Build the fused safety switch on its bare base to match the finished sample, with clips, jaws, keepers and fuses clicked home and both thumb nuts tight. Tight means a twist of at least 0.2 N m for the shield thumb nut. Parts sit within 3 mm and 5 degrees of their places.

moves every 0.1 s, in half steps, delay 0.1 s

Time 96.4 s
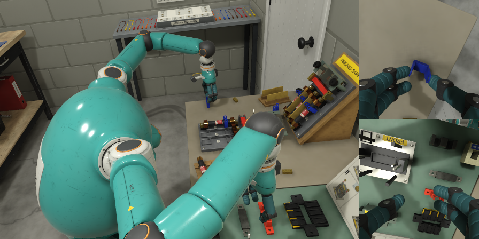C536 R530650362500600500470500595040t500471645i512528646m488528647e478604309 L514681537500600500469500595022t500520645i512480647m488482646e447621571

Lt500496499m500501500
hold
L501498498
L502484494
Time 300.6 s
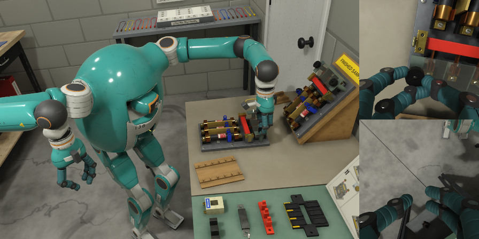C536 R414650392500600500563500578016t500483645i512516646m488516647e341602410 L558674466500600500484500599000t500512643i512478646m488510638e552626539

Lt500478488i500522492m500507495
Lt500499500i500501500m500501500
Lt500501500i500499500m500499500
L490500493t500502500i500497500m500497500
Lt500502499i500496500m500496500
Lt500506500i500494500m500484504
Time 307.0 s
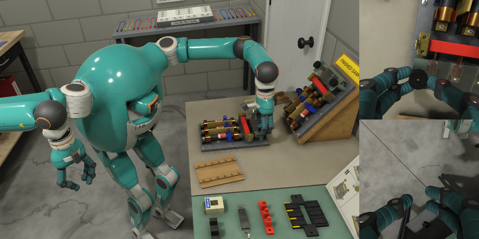C536 R414651392500600500563500578016t500483645i512516646m488516647e341602410 L557675465500600500491500600016t500518645i512483646m488487646e552627538

L499500498500532500500t500461473i500531483m500531482
Lt500458469i500534481m500534480
Li500535480
hold
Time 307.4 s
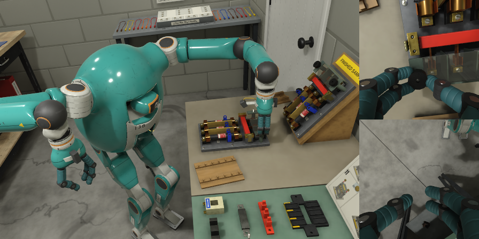C536 R414651392500600500563500578016t500483645i512516646m488516647e341602410 L558675465500600500516500599013t500516644i512484646m488488645e552627538

L499500498500528500500m500533480e500492500
L499500498501574502500
L499500498501608502500
L500500500498620501500
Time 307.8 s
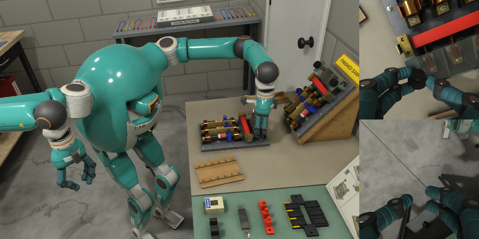C536 R414651392500600500563500578016t500483645i512516646m488516647e341602410 L558675464500600500548500588013t500516644i512484646m488488645e552626538

L500500500500596500500
L500500500500550500500
hold
L497500503
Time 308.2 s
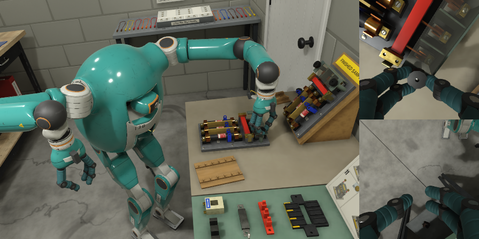C536 R414651392500600500563500578016t500483645i512516646m488516647e341602410 L558675464500600499586500550013t500516644i512482646m488490645e552627538

Lt500460471i500537479m500530481
L497500503502526499500
L499500503502574499500e500494500
L498500505502580499500i500538478m500526484
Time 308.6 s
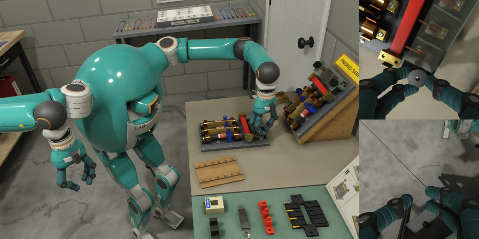C536 R414651392500600500563500578016t500483645i512516646m488516647e341602410 L558675463500600499590500543011t500515644i512482646m488493644e552627538

L499500507502544499500i500540476m500518489
Lt500464475i500541477m500510494
Li500543476
hold
L498500505t500479490i500524491m500505497
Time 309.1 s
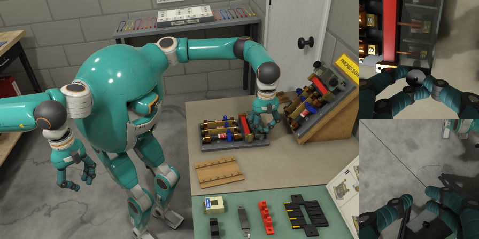C536 R414651392500600500563500578016t500483645i512516646m488516647e341602410 L558675463500600500600500508003t500514643i512479646m488509636e552627537

L499500503t500499500i500501500m500499500
Lt500501500i500499500m500498500
L501502502t500502500i500498500m500497500
Lt500503499i500497499m500496500
Lt500508501i500493500m500483505
L497500503t500509501i500493500m500477508
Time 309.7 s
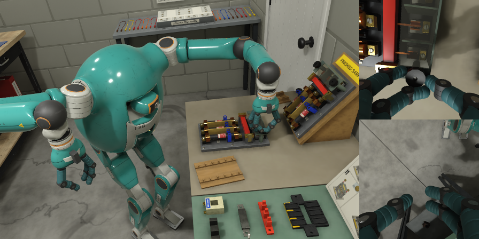C536 R414651392501600500563500578016t500483645i512516646m488516647e341602410 L558675463500600500600500508009t500517643i512475646m488507635e552627537

L492496506i500495500m500468510
L488498507501476502500t500503501i500501500m500465511
L486498508501430502500t500502501i500504500m500458512
L484498507501398502500i500505500m500454511
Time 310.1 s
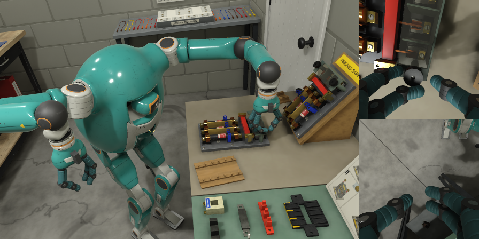C536 R414651391500600500563500578016t500483645i512516646m488516647e341602410 L559674463501600500598499522023t500525645i512471646m488499637e552626537

L483500505501386502500m500450510e501496502
L483506505503382501500m500451507e500496500
L499500503502380499500m500496500e500496500
L502500499500382500500m500518499
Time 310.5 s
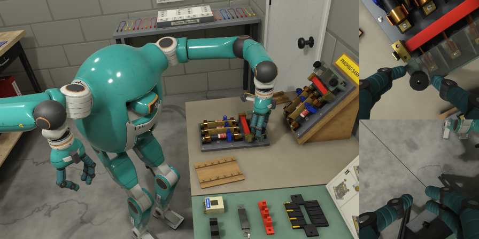C536 R413650392501600500563500578016t500483645i512516646m488516647e341602410 L557674464500600500548500587046t500526645i512475646m488450648e552626538

L502502499500380500500m500523499
L500498500499380498500m500515499
L498498501501382497500e500494500
L498500501502382499500
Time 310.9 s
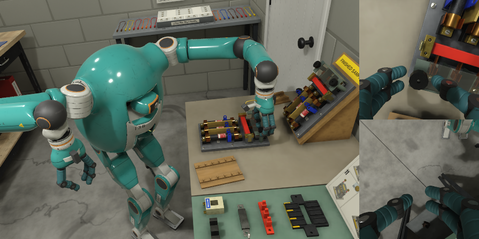C536 R414651392500600500563500578016t500483645i512516646m488516647e341602410 L557674464500600500463500593035t500526645i512475646m488473647e552626538

L499500498500380500500
L499500498500382500500m500501500
L500500500499384498500e500494500
L500500500499410498500
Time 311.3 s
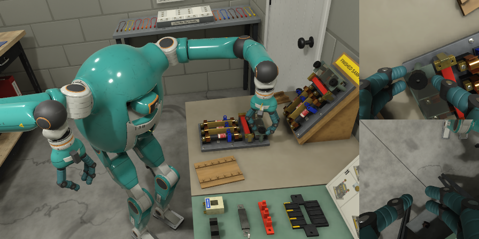C536 R414651392500600500563500578016t500483645i512516646m488516647e341602410 L557674464500600500405500532034t500526645i512475646m488474647e552626538

L500500500500454500500
hold
hold
hold
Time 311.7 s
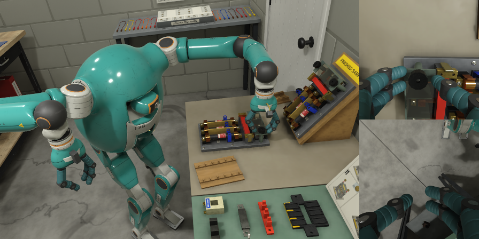C536 R414651392500600500563500578016t500483645i512516646m488516647e341602410 L557674464500600500400500501034t500526645i512475646m488475647e552625538

Lt500496500i500505500m500505500
L502500499
Lt500496500i500505500m500505500
Lt500496500i500505500m500505500
Lt500496500i500505500m500505500
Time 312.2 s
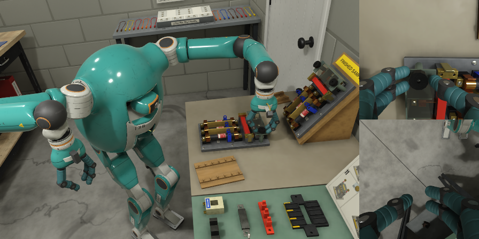C536 R414651392500600500563500578016t500483645i512516646m488516647e341602410 L557674464500600500400500502025t500522645i512480646m488480647e552625538

L500500500500508500500t500496500i500505500m500505500
L500500500500550500500t500501500i500505500m500505500
L500502500500586500500i500502500m500501500
L500502500500566500500t500489496i500507497m500508497
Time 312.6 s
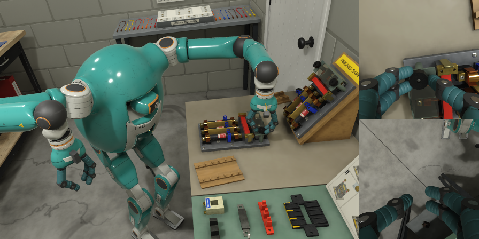C536 R414651392501600500563500578016t500483645i512516646m488516647e341602410 L557674464500600500403500525020t500521646i512484647m488484647e552626538

L498500501500526500500t500477490i500515493m500515493
Lt500473488i500518492m500519492
Lt500474487i500520491m500519491
hold
Lt500475488
hold
